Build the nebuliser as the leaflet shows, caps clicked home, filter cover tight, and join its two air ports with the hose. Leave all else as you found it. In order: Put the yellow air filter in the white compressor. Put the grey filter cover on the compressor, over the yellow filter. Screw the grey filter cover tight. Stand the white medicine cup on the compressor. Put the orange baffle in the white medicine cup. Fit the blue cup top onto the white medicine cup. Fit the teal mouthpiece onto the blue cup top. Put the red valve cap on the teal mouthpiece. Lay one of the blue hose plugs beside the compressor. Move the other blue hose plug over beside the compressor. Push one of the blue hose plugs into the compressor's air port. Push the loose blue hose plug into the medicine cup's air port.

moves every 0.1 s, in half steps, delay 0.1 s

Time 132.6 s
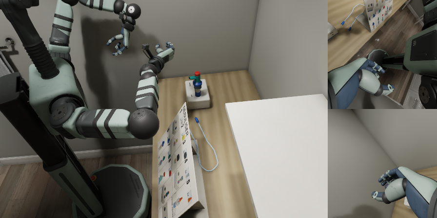C545 R481635488479502598597511521028t513519605i518560605m503560605r490560602e466626366 L418640504408530474461419544024t513486604i513436605m506463562r492466555e381582526

E347515
E362514
E387512
E420508
hold
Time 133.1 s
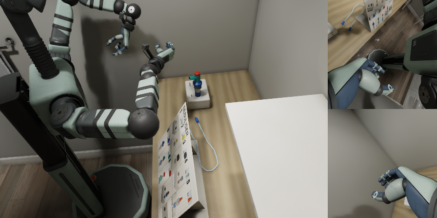C545 R481635488479502598597511521028t513519605i518560605m503560605r490560602e466626366 L418640504408530474461419544024t513486604i513436605m506463562r492466555e381582526

hold
hold
hold
hold
hold
hold
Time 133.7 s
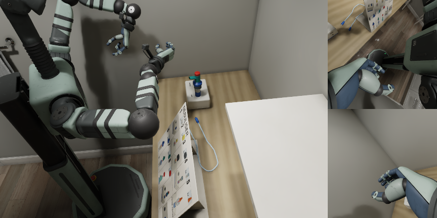C545 R481635488479502598597511521028t513519605i518560605m503560605r490560602e466626366 L418640504408530474461419544024t513486604i513436605m506463562r492466555e381582526

hold
Rt500495501i500507502m500504501r500497499
Rt500485501i501517501m500513501r501485491
Rt500476500i502524500m501522501r501476475
Rt500476498i502520498m502525499r502477462
Ri501513497r501490465
Rr501497481
